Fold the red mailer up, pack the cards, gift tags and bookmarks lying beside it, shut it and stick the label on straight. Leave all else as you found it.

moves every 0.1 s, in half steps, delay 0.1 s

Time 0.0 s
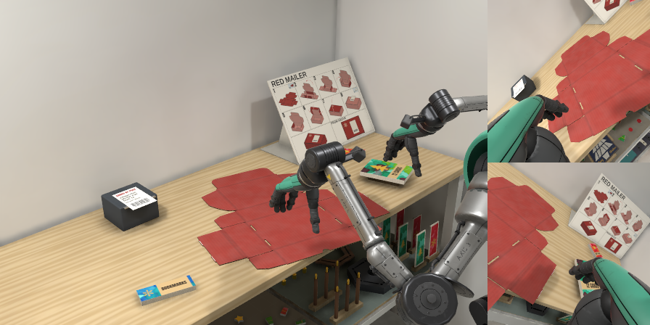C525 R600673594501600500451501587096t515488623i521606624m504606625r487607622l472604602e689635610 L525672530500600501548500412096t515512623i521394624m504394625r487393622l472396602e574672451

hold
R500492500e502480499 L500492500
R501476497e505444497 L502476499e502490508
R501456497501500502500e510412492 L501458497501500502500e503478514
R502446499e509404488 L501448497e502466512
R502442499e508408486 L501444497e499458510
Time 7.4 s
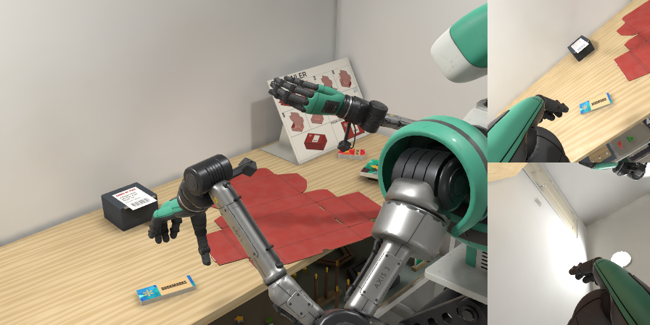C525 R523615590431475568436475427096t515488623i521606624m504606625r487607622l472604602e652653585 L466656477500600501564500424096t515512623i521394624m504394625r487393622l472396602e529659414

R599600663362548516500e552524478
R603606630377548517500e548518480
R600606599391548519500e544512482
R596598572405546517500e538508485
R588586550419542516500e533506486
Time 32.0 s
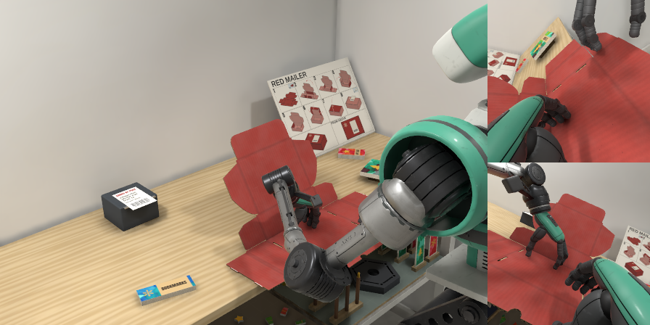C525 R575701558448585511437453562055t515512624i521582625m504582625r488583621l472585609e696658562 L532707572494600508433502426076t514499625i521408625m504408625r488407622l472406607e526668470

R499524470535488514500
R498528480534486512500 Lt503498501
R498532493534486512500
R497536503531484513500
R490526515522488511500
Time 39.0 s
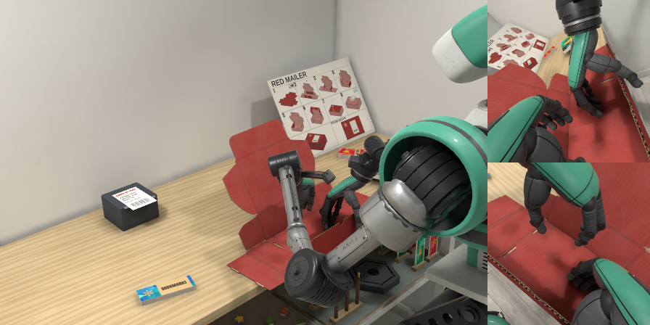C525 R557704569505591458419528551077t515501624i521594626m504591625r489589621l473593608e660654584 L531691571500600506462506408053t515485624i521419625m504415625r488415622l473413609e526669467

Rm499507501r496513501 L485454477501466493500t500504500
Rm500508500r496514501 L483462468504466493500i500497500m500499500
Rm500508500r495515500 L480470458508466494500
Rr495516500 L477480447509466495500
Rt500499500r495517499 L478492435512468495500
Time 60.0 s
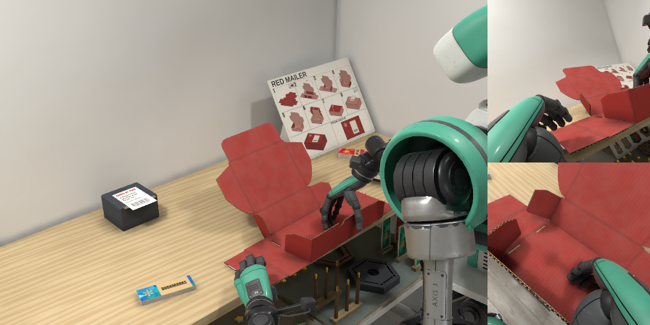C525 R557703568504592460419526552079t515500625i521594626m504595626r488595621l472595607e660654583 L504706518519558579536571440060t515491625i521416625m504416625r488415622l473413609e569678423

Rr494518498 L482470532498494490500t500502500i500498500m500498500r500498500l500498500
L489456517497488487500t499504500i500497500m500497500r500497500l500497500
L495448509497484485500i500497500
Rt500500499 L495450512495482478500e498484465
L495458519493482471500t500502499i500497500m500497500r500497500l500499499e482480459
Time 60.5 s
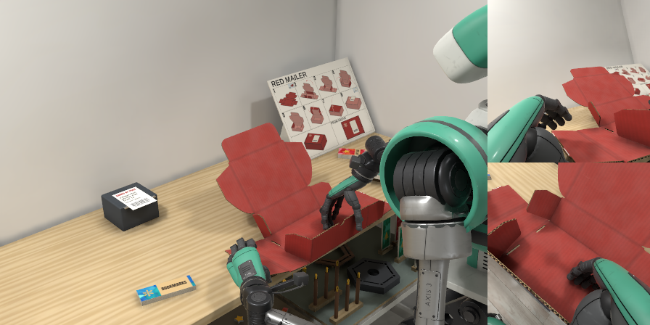C525 R557703568504592460419526552079t515500625i521594626m504595626r487595622l472595607e660654583 L501697524518557580546567442066t515495625i521414625m504413625r488413622l472410609e566678423

L494466526492482465500t501503499i500497500m500497500r500497500l500497499e467478462
L494470532494484464500i500497500m500497500r500497500l500497499e454474467
L493476536492488462500t501501500l500499500e444474477
Rt499500501 L495482540493490461500m500499500r500499500l500499500
Rt499499501r495518497 L494488545493494461500t502503501i500497500m500497500r500497500l500498499
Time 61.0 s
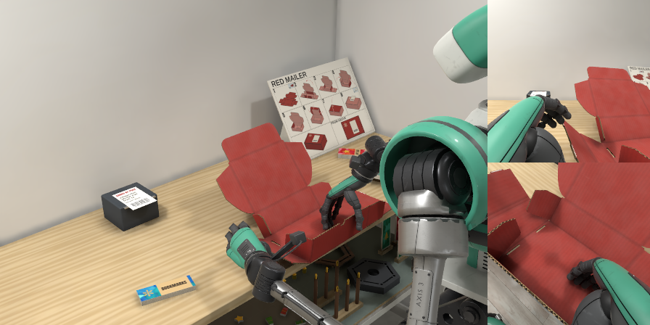C525 R557703568504592460419526552079t516500624i521594626m504595626r487595622l472595607e660654583 L500688530524556579570546446074t514499624i521410625m504410625r488409622l472407608e557672414

L494494547492498460500
L493498552493502458500t503502501
L494502555495506459500t503501500i500498500m500498500r500498500l500496498
L489506554492510462500t503501500i500498500m500497500r500497500
Rt500503501 L485508550490512465500
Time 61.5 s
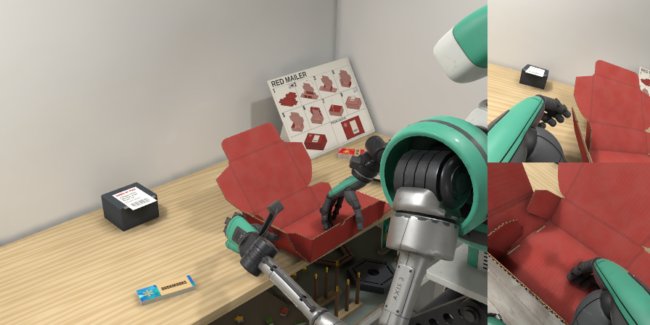C525 R557703568504592460419526552082t515497624i521594626m504595626r487595621l472595607e660654583 L500685541543548577581516444081t514503624i521406625m504407625r487406622l473408608e546673421

L477510546486516467500
Rt500503500 L474510544484518469500t502499501
Rt500503500 L471510541483520470500t502498501
L471512541483520470500t502497501
Rt500502500 L471512541483520470500
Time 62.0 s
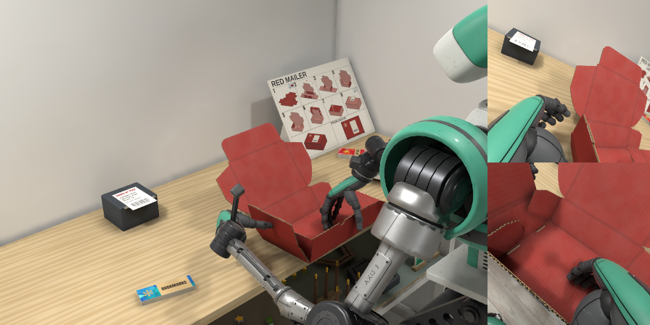C525 R557703568504592460419526552080t515499625i521594626m504595626r487595621l472595607e660654583 L497686552567539563572486432085t516504624i521405625m504404625r487404622l473407608e531671437

L476514542483520470500t501497500
L486518545483520470500
L495520550482520472500
Rr496517498 L498522553482520472500
L501522552482520472500t500498500
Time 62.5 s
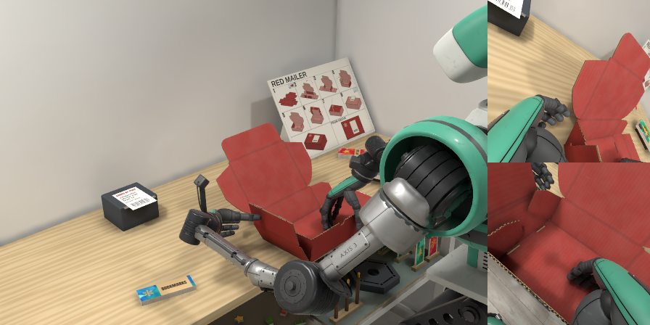C525 R557703568504592460419526552079t515500624i521594626m504595626r487595621l472595607e660654583 L494689562587526543550459423082t516502624i521405625m504404625r487404622l473407608e520665459

L510516547485514480500
Rt499500500 L519506539492506491500
L524502530495502496500
L525500529497500497500
Rr495517498 L525502520500502500500
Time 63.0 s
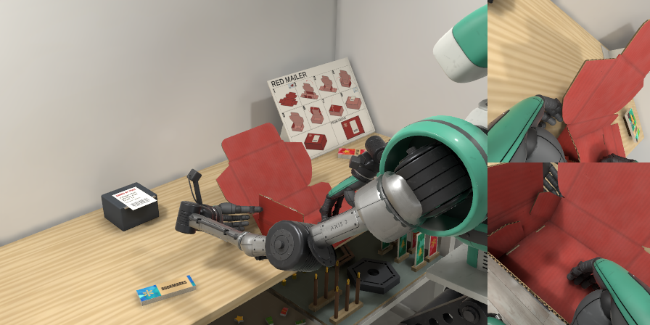C525 R557703568504592460419526552079t515500624i521594626m504595626r488595621l472595607e660654583 L498690571594515530534446423082t515502624i521405625m504404625r487404622l473407608e518657477

L526504509505506504500
L529504496511510506500
L530504486515512510500
Rt500499500 L529502480517514511500t500500501
L529502480517514511500
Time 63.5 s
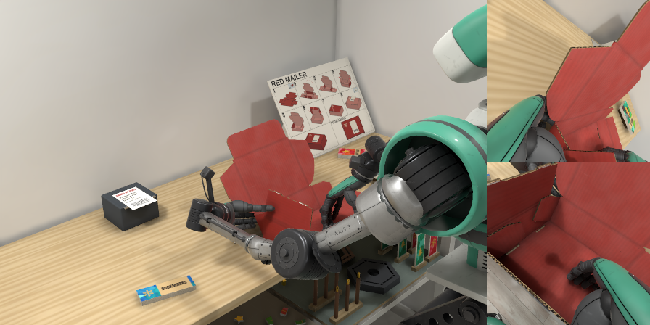C525 R557703568504592460419526552080t515500624i521594626m504595626r488594621l472595607e660654583 L506690572595517526531452418082t515501624i521404625m504404625r487404622l473407608e521661474

L531504484516512508500
Rt500501500 L533506488515508507500t500500499
L533510498514504501500t500499500i500503501m500501500r500504500l499499500
L532514511514498496500t500494501i500505501m500503500r500501500l499501501
L526520516511496496500
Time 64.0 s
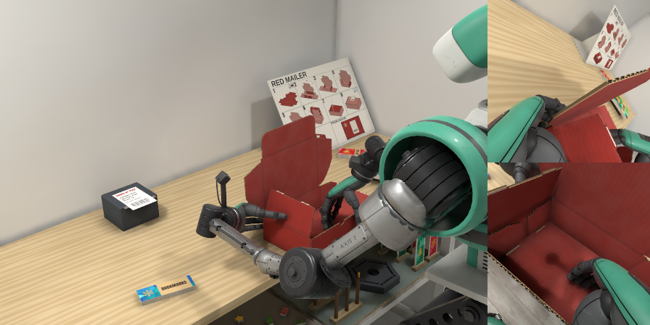C525 R556703568504592460419526552080t515499624i521594626m504595626r488594621l472595607e660654583 L514690567595522521527468409085t515503624i521405625m504403625r487403621l473407608e524667468

Rr495518498 L517524511507496501500t499493501r500501500
R505516497 L509528508506494502500
R505494497 L506528505506494502500i499503500r500502500
R501474498 L503524505503496503500t497494500m500502500
R499456502t500502500m500499500r498509498l500498501 Lt496496500l500501500
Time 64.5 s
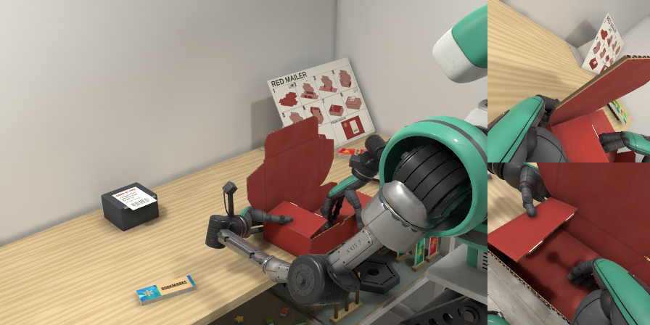C525 R557702568505591459419528551080t515499624i521594626m504595626r486601622l472595607e660654584 L516694569595520526530475408080t520501625i522407626m504405625r488404621l472408608e528670467

R500446497500488500500t500506500i500494500m500495500r504488501l500495502 Lt495496500r500501500
R504446493506472502500i500491500r504484502e496474517 Lm500501500l500502501
R502446491511464506500t500505500i500497500m500495500r503485501l500495501 Lt495497500
R502446491511462506500t500504500i500497500m500495500r501487500 L502506501r500501500
R500452490512462505500i500500499m500499500r501490500 Lt495498500
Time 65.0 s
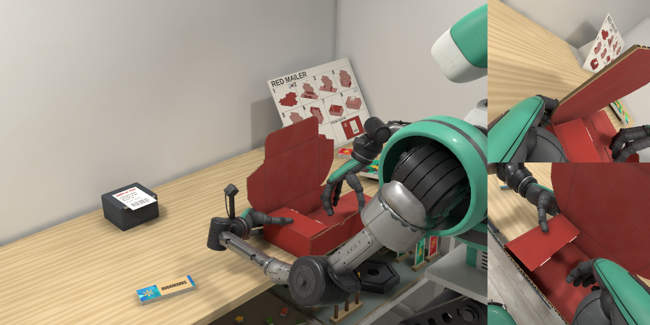C525 R558690567511592462412526539068t515505624i521587626m504590626r487596621l472589609e659649587 L516695569594520527531476408079t521502624i521408626m504406625r488406621l472410609e529670467

R499458489512462505500t500512500i500494500m500498500 Li501500500
R496462486512462505500t500501500i500499500m500498500 Lr500501500
R494462485512464507500i500499500 Lt495498501
R490464481511464506500
R484464479511462506500 Lt495498500i499497500m500498500r500498500l500492497
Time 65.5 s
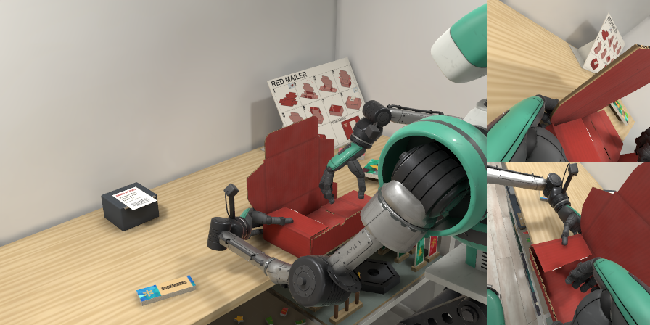C525 R557679564516596477402519509060t515510624i521585626m504586626r488586621l472588609e655645590 L516695570594520527531476408080t520503624i522408626m504406625r488406621l473411609e529670467

R479466475512462505500
R475466471512462505500
R464470465512464505500 Li500502500m500502500r500501500l500506502
R455476460511464506500
R442494457512462507500
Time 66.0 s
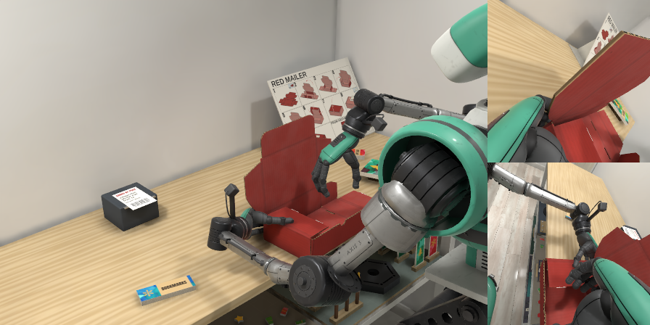C525 R551670558516598493404514477062t515508624i521585625m504585626r488586621l472588609e645642590 L517695570594520527531476408083t521503624i521405626m504405625r488405621l473405607e529670467

R429516457513462506500 Li500502500
R431542464513464506500
R441562477513464506500
R455572489514464509500
R467572493514466509500
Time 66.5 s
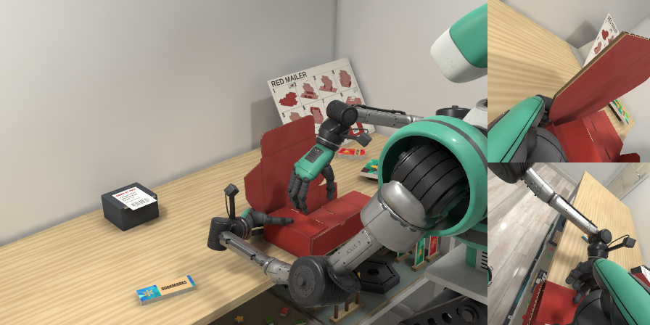C525 R535676549511599509416514448062t515508624i521585625m504585626r488586621l472588609e627643585 L517695570594520527531476408082t521503624i521406625m504405625r488406621l473411609e529670467

R481550497511476506500
hold
R499502502
hold
hold
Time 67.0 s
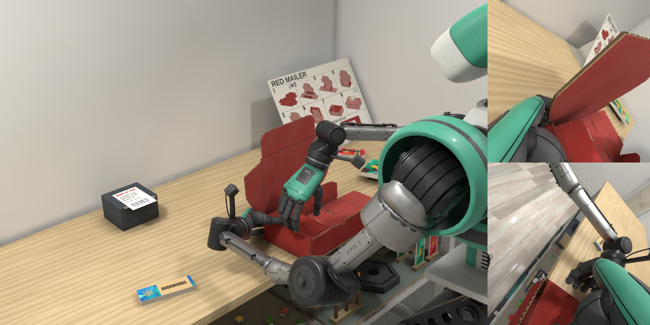C525 R530686548505598517425515435062t515508624i521585625m504585626r488586621l472588609e624645582 L517695570594520527531476408082t521503624i521407625m504405625r488406621l473411609e529670467

hold
hold
R501498498
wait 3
R502520501e506502502
R503538503t500503500i500497500m500497500r500497500l500497500
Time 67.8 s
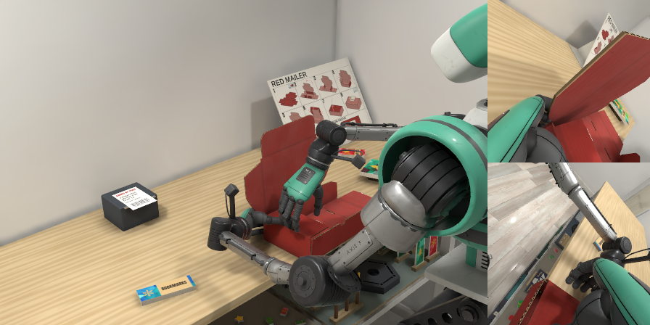C525 R530686548504598517425515435062t515508624i521585625m504585626r488586621l472588609e624645582 L517695570594520527531476408082t521503624i521407625m504405625r488406621l473411609e529670467

R503544503497500503500t500504500m500499500r500496500l500496500
R501538498496500505500t501513499i500493500m500496499r500494500l500494500
R501536498495500506500t500504500i500496500m500495500r500496500 L500500500
R501534498495500506500t500504500i500495500m500495500r500495500l500495500 L499494502
R500532500495500506500t500503500i501500500m500495500r500495500l500494500 L499490502
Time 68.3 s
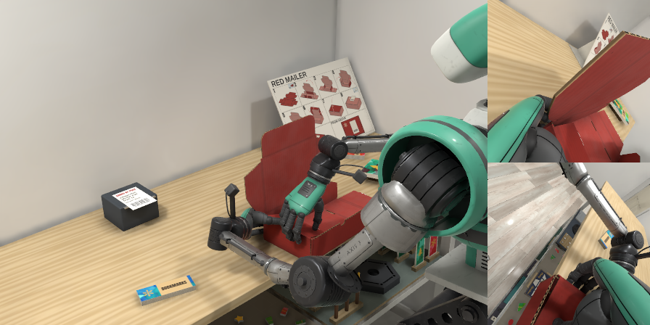C525 R531696548501599514425510435050t515515624i521579625m504580625r488580621l472581609e627649581 L517695570594521527531476408081t518502624i521407625m504406625r488406621l473411609e529671467

R500532500496500505500i500501500m500495500r500495500 L497488503r500501500
R500532500496500505500t500498500m500495500r499500500l500495500 L497488503t499501500i500497500m500498500r500498500l500492497
R498530499495500506500t501506500i500495500m500499500r500499500l500498500 L497490503
R498528499495500506500 L499494502l500494498
R498522499496502505500t501509500i500495500
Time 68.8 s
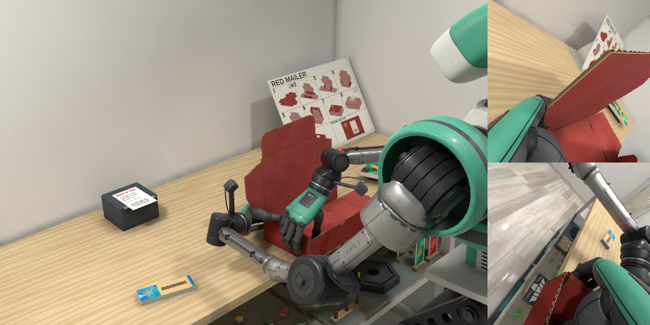C525 R530703547497599510425504434045t515517624i521577625m504576625r487577622l472575609e629653580 L516693570594521527531476408083t515502624i521405625m504404625r488404621l472404606e528670467

R498518499497502503500t501507499i500496499m500497499r500499500
R498514499497500503500i500496499 L500500500
R497510497t500505500m500496500r500499500
R497506495t500505500i500496500r500499500l500499500
R497504495t500506499i500496500m500497500
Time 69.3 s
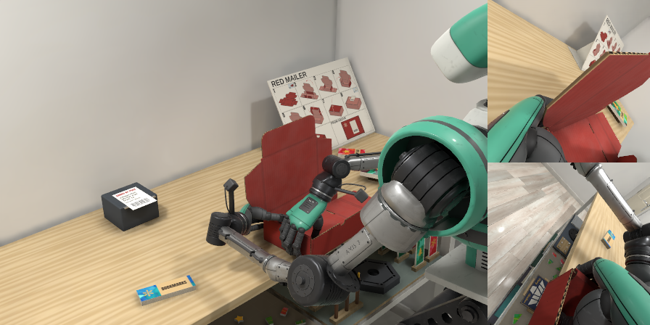C525 R529707547494599508424501435033t515524624i521572624m504573625r488576622l472575609e631655579 L516692570594521527531476408083t515502624i521404625m504404625r488404621l472403606e528670467

R497502495t501508499i500495500m500496500r500498500
R495502496t501509498i500494499m500496499l500499500
R495502496t501509498i500494499m500496499
Rt501511497i500493499m500496499r500498500l500499500
Rt501512497l500499500
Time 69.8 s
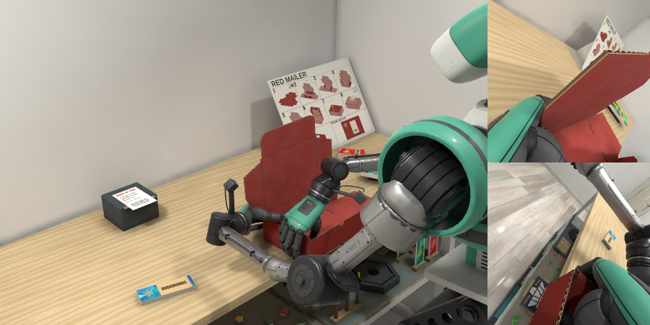C525 R528707546494599508424501435026t515528623i521568625m504569625r488574622l472574609e630655578 L516692571594521527531476408083t515502624i521404625m504404625r488404621l472403606e528670467

Rt501512497i499493498m500496499r500498500
Rt501513497i499492498m500495499r500498500l500499500
Rt501514496i499491498r500498500l500499500
Rt502516496i500490498m500494499r500497499
Rt502517495i500489498l500499500
Rt502518494i500488497m500493498r500497500l500499500
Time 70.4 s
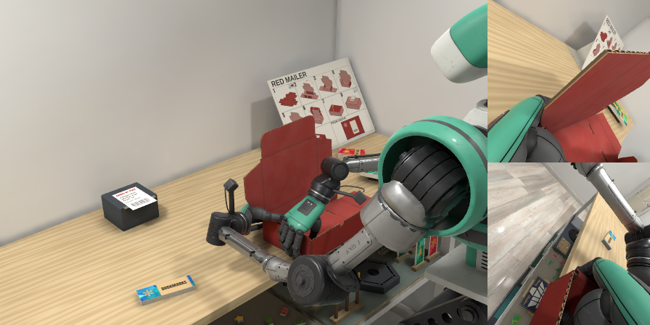C525 R528707546494599508424501435023t515530623i521567625m504568625r488570621l472572609e630655578 L516692570594521527531476408083t515502624i521404625m504404625r488404621l472403606e528670467

Rt502520494i499487497m500492498r500498500l500498500
Rt502521493i499487496
Rt502522493i499486496r500497499 L501498498
Rt503523491i500485495m501491497l500498500 L503498497
Rt503523491i500485495m501491497 L503498497
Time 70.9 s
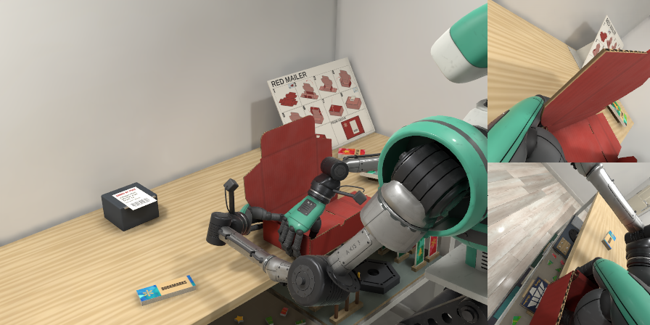C525 R528707546494599508424501435019t515532623i521566625m504567625r488568621l472570609e630655578 L516692570594521527531476408083t515502624i521404625m504404625r488404621l472403606e528670467

Rt503523491i500484495m501491497r500498500
hold
Rt502521492i499486496m500492498r500498500l500498500
Ri499486495r500498500
Rt502519492i499485495m500493498r500497500
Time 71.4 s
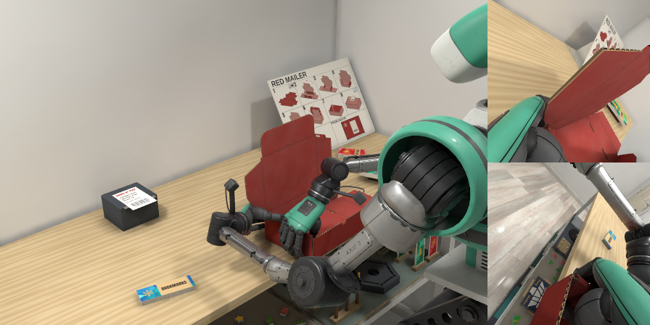C525 R529708546494600508424501435005t516541621i521559624m504561624r488565621l472568609e630655578 L517692570594521527531476408083t515502624i521404625m504404625r488404621l472403606e528670467

Rt502521491i499484494m500492497l500498500
Rt502523490i499483494m500491497r500497499
R500498500t502524489i499482493r500497499l500498500
R500494500t503526487i499481492m501490496l500498500 L500496500
hold
R500496500
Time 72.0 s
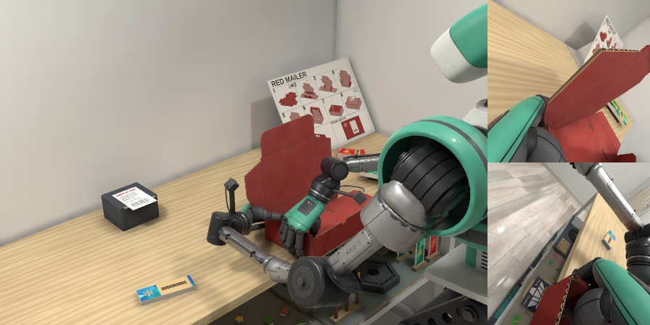C525 R528707546494600508424501435004t516540622i524558624m504559624r488562620l472564609e630655578 L517692570594520527531476408083t515502624i521404625m504404625r488404621l472403606e528670467

Rt502528486m500490496l500498500
hold
hold
Ri495481492m500489495l501498500
hold
L501502498504500501500
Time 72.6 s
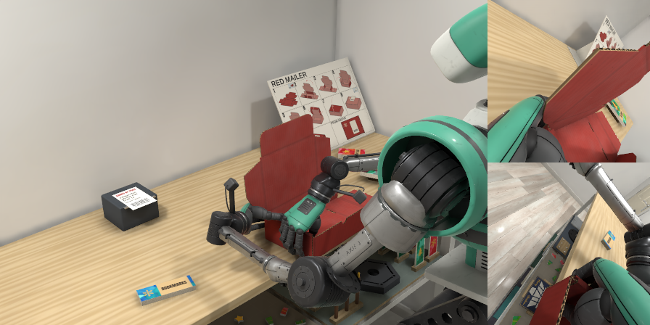C525 R528707546494600508424501435004t515540622i520558625m505559625r488561620l473562609e630655578 L517692570594521527531476408083t515502624i521404625m504404625r488404621l472403606e528670467

L501510498510500503500
L501518498519500505500
Rt504527486i503480491r500499500l500499500 L500520500523500506500
Rt502516494i502488496m500495498 L501520498521500507500t496499500
Rt500502500i501499500m500499500r500501500l500501500 L501516498512500505500t491498500
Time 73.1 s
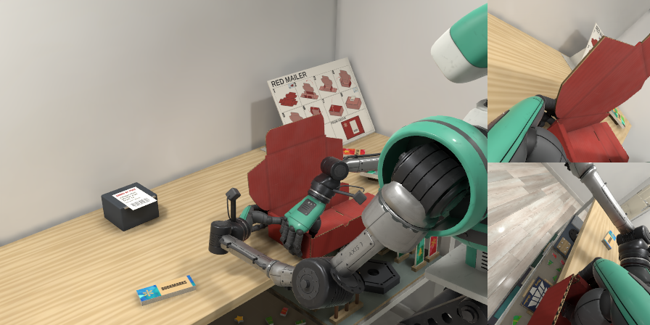C525 R529707546494600508424501435003t514540622i516558625m504558624r488560620l473560609e630655578 L516694570593520529532489406085t524504624i521404625m504404625r488404621l472403606e530671468

Rt500499500i500501500m500501500 Lt489497501
Ri500502500m500502500r500503500l500503500
Rt500499499i499502500m500502500r500503500l500503500 Lt486496501
R500500500t500499499i499503500m500503500r500503500l500503500 Lt484496500
Rt501490500i501508500m500508500r500509501l500508500 Lt482496500
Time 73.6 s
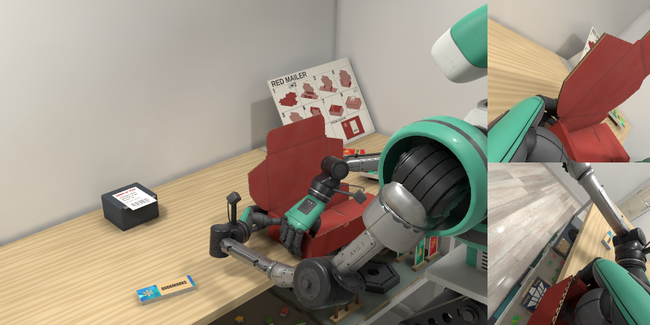C525 R528707546494599508424501435009t514536623i516560625m504561625r488563620l473563609e630655578 L516695570593520530532492406085t527504624i521404625m504404625r488404621l472403606e531672468

Rt501482501i500513500m500509500r500513501l500511500 Lt480496499
Rt501483501i502511500m500510500r500512501l500511500 Lt478495499
Rt500491501i502507500m500507500r500506501l499507500 Lt476495499
Ri504503500r500500501 Lt475495499
Lt473494498
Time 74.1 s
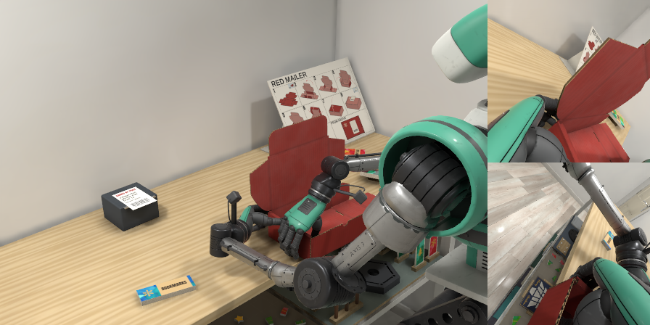C525 R529707545494599508424501435039t515519624i518573625m504573625r488577621l473576609e630655578 L517694570593520530532492406084t524503624i521404625m504404625r488404621l472403606e531672468

Lt472494498
L501514498t472494498
Lt472494497
hold
Lt472493497
hold
